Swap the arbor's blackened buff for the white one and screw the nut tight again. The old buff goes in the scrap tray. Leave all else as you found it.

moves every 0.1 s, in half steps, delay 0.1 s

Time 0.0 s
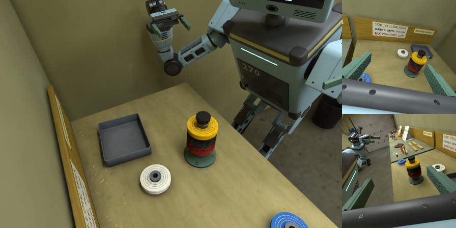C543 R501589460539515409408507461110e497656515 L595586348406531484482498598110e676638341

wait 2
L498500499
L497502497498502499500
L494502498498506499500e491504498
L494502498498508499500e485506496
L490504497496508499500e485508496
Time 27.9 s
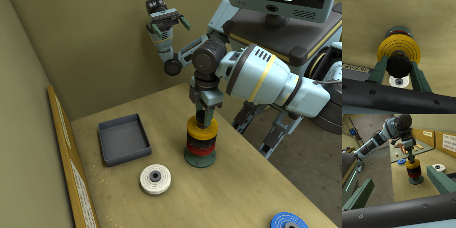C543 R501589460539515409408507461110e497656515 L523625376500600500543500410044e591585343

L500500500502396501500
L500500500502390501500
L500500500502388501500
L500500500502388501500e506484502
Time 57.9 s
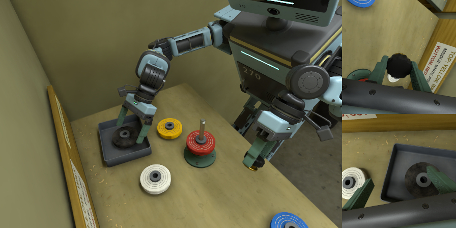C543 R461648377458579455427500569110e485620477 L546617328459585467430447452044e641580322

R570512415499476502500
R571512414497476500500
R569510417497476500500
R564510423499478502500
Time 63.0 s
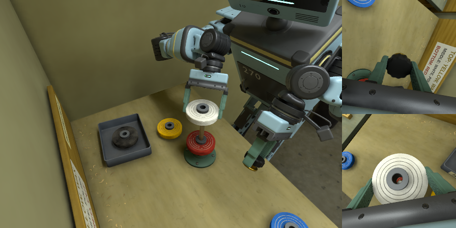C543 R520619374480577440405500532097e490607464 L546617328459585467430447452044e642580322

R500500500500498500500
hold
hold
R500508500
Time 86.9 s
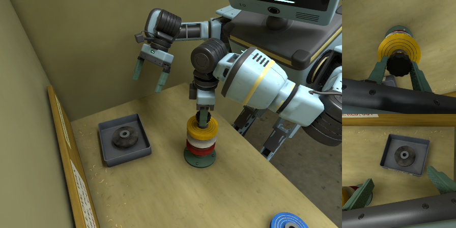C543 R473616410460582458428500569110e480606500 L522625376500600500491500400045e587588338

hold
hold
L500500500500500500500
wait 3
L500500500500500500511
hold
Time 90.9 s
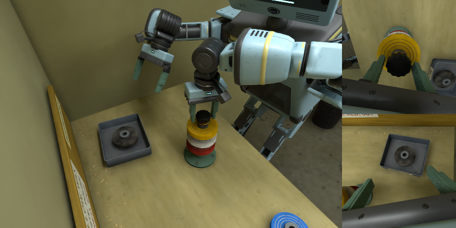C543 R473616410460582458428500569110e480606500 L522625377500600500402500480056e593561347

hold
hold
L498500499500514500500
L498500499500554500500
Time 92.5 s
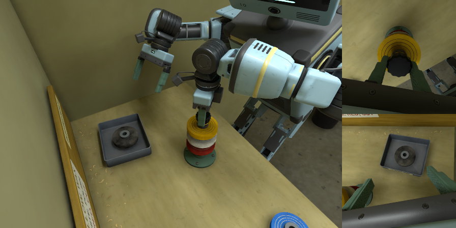C543 R473616410460582458428500569110e480606500 L523625376501600501554499584044e590576339

L496502505499614502500
L496502505499614502500e494516498
L496502505499614502500
L498502506499614502500
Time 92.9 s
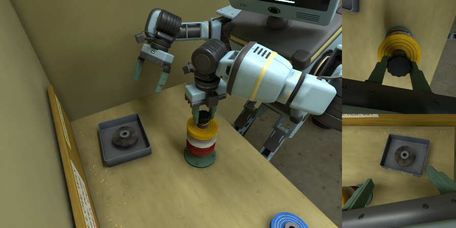C543 R473616410460582458428500569110e480606500 L523625376501600500599499516044e589580338

L498502506499616502500
L498502506500616500500e496512499
L501502506500614500500
L501502506500614500500
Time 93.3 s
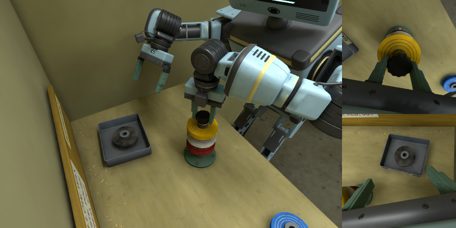C543 R473616410460582458428500569110e480606500 L522625376500600500578500437044e588583338

L501502506500614500500
L502502504498614499500
L502502504498600499500
L503502503498560499500e501504498
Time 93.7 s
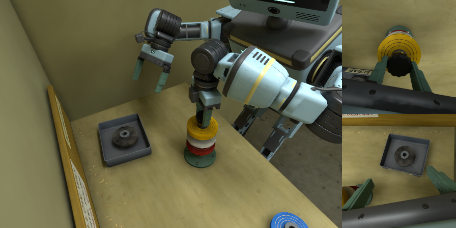C543 R473616410460582458428500569110e480606500 L522625376500600500507500400044e587587338

hold
L502502501
hold
hold
L502502501498502499512
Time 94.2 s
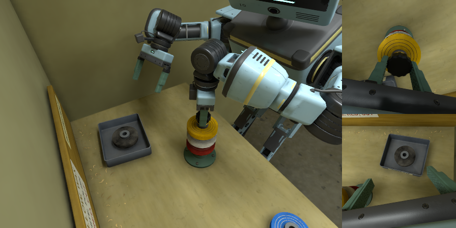C543 R473616410460582458428500569110e480606500 L522625376500600500491500400044e587587338

hold
hold
hold
L500498500500486500500
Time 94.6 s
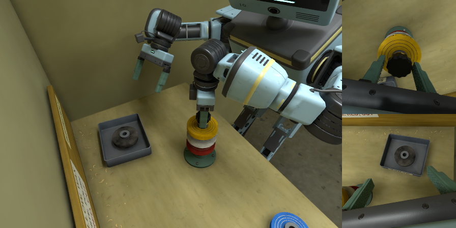C543 R473616410460582458428500569110e480606500 L522625376500600500490500401056e587587338

L500500500500444500500
L500500500502406501500
L500500500502390501500e507480501
L500500500500388500500
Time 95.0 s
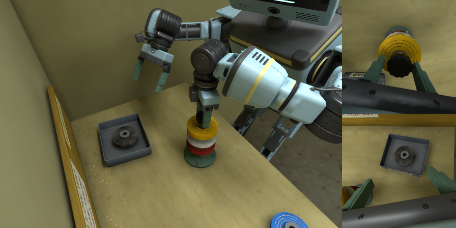C543 R473616410460582458428500569110e480606500 L522625377500600500537500407056e588585338

L500498500500388500500
L502500501502388501500
L500500500502388501500
L500500500500388500500e505482504
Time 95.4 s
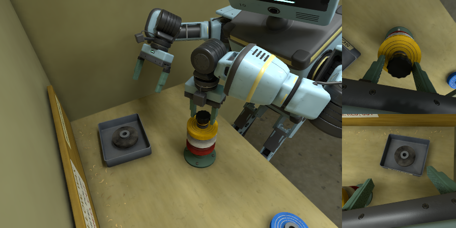C543 R473616410460582458428500569110e480606500 L522625377500600500594500465056e589582338

L500500500500388500500
L500498500502386501500
L500500500502388501500
L500500500500388500500e506478505
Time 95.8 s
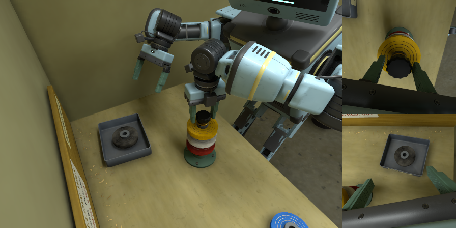C543 R473616410460582458428500569110e480606500 L522625377500600501589500546056e590579339

L500500500500388500500
L500500500502388501500
L500500500502388501500e504478508
L500500500500388500500
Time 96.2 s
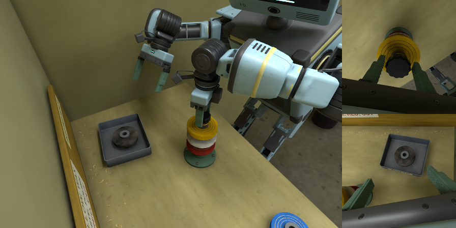C543 R473616410460582458428500569110e480606500 L522626377500600501525499597056e591574340

L500498500500388500500
L500500500502388501500
L500500500502388501500e505472512
L500500500500386500500
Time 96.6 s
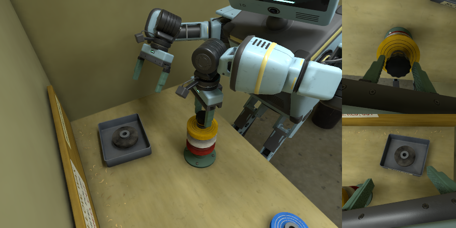C543 R473616410460582458428500569110e480606500 L522626376500600500445499584056e592569342

L500498500500386500500
L499500502500388500500
L500500500502388501500
L500500500502402501500e506474515
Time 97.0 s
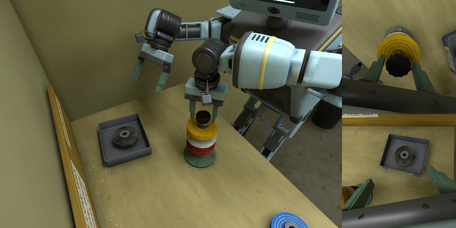C543 R473616410460582458428500569110e480606500 L522625377500600500401500515056e593564345

L500500500500444500500
hold
L500500500500498500500
L501500498500500500478
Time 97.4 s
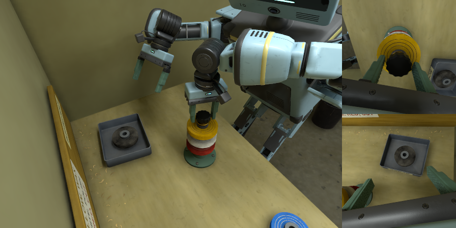C543 R473616410460582458428500569110e480606500 L522625377500600500402500480056e593561347

hold
L500500500
hold
L499500502500514500500
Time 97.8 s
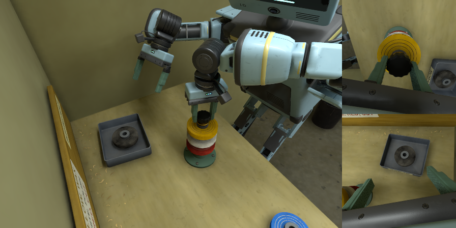C543 R473616410460582458428500569110e480606500 L523625376500600500402500480045e593561346

L499500502500556500500
L500500500500594500500
L498500499500610500500
L497500500498614499500
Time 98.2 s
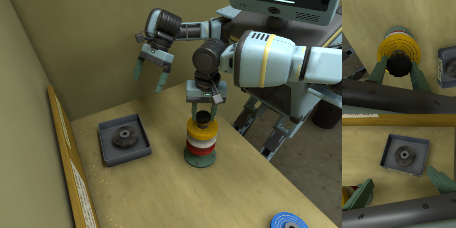C543 R473616410460582458428500569110e480606500 L523625376500600500404500527045e593566343

L497500500498612499500e492522491
L497500500498612499500
L497500500498612499500
L497500500497614500500
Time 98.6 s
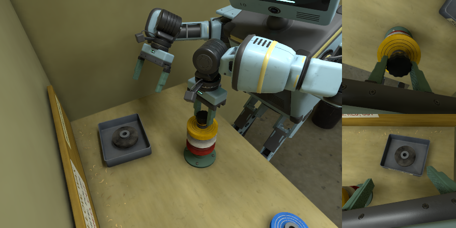C543 R473616410460582458428500569110e480606500 L523625376500600501455499589045e592571341

L496500502497614500500e493518496
L496500502497612500500
L496500502497612500500
L496500502497612500500
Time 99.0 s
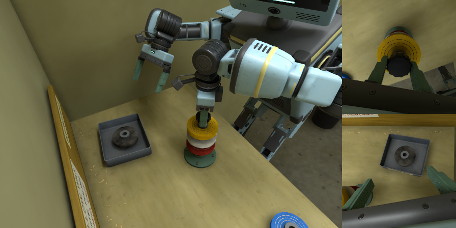C543 R473616410460582458428500569110e480606500 L523625376500600501536499593045e591576339

L496500502497614500500e494514498
L496500505499614502500
L496500505499614502500
L496502505499612502500
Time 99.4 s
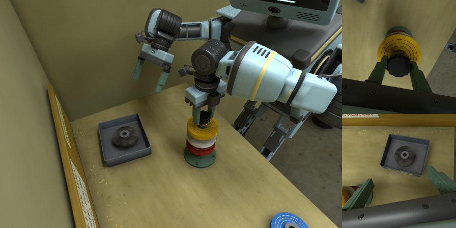C543 R473616410460582458428500569110e480606500 L523626376501600501594499535045e589580338

L497502503499612502500
L499502504499614502500e500510497
L499502504499614502500
L499502504499612502500
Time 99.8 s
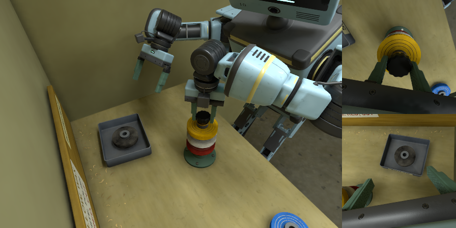C543 R473616410460582458428500569110e480606500 L522626376501600500589499454045e588583338

L499502504499614502500
L499502504500614500500
L500502503500614500500
L500502503500598500500e498508499
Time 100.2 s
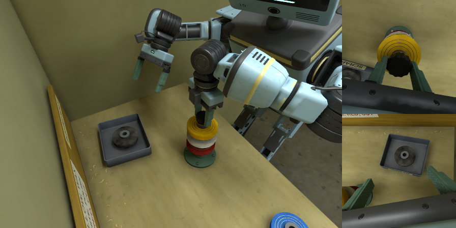C543 R473616410460582458428500569110e480606500 L522626376500600500526500403045e587587338

L500502503500556500500
L500502503500520500500
hold
hold
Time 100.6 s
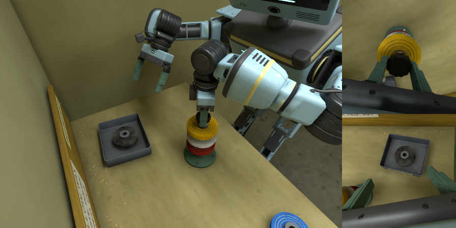C543 R473616410460582458428500569110e480606500 L522626376500600500490500401045e587587338

L502502501500498500511
hold
L500500500
hold
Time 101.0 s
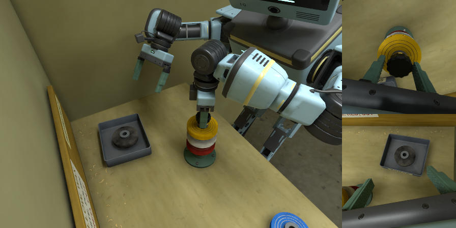C543 R473616410460582458428500569110e480606500 L522626377500600500490500400056e587587337

L500500500500488500500
L500500500500450500500
L500500500500412500500
L500498500500398500500
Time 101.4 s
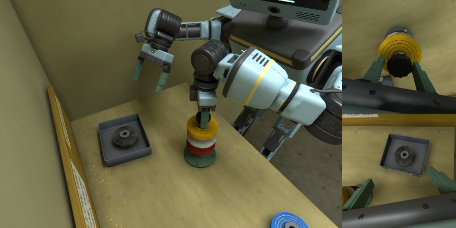C543 R473616410460582458428500569110e480606500 L522626376500600500515500401056e587586338

L500500500500396500500e506480502
L500500500502396501500
L500500500502396501500
L502500501500396500500
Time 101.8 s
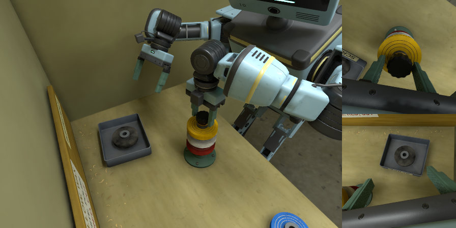C543 R473616410460582458428500569110e480606500 L522626376500600500580500440056e588583338

L500500500500394500500
L500498500502396501500e506482502
L500500500502396501500
L500500500500396500500
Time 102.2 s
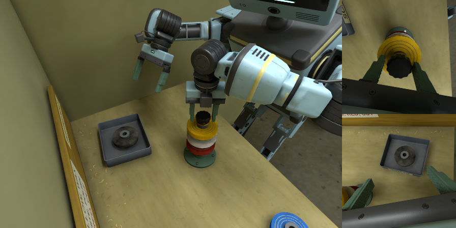C543 R473616410460582458428500569110e480606500 L522626377500600500599500513056e589580338

L500500500500396500500
L500500500502396501500e505482504
L500500500502396501500
L500500500500396500500
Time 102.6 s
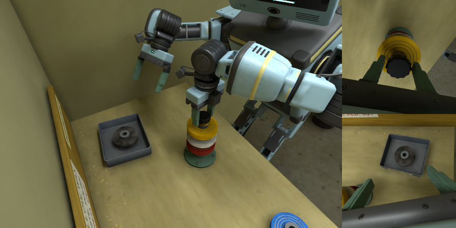C543 R473616410460582458428500569110e480606500 L522626376500600500561500579056e590577339

L499500502500396500500e504478508
L500500500500396500500
L500498500502396501500
L500500500502396501500
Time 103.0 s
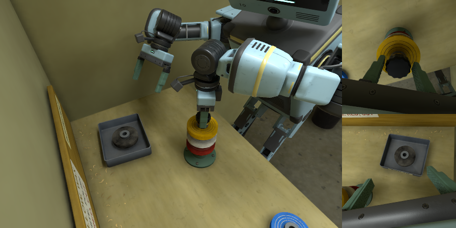C543 R473616410460582458428500569110e480606500 L522626377500600500488500599056e591572341

L500500500500396500500e507474511
L500500500500394500500
L499498502500394500500
L500500500500396500500
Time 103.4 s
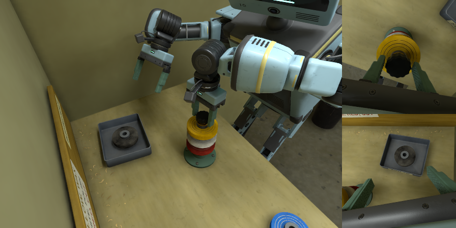C543 R473616410460582458428500569110e480606500 L522626377500600500422500562056e592567343

L500500500502396501500
L500500500502396501500e506472515
L500500500500408500500
L500498500500448500500
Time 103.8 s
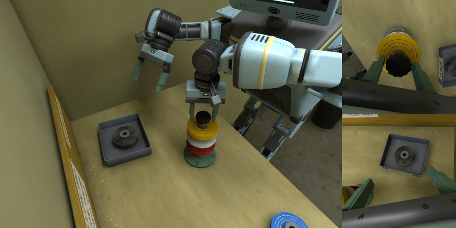C543 R473616410460582458428500569110e480606500 L522626376500600500400500490056e593562346

L500500500500484500500
hold
L500500500500500500478
hold
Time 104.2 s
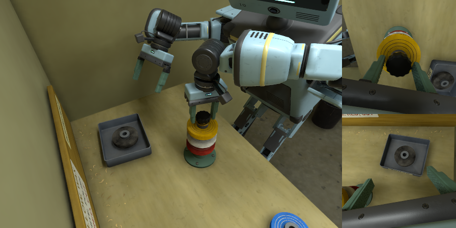C543 R473616410460582458428500569110e480606500 L522626376500600500403500476056e593562346

hold
hold
L498500499500514500500
L498500499500552500500
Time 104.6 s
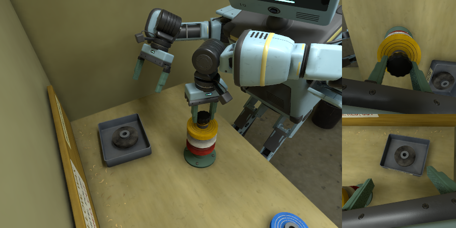C543 R473616410460582458428500569110e480606500 L523626377500600500403500477045e593562346

L498500499500588500500
L498500499500602500500
L498500499500604500500
L497500500498606499500e495520491
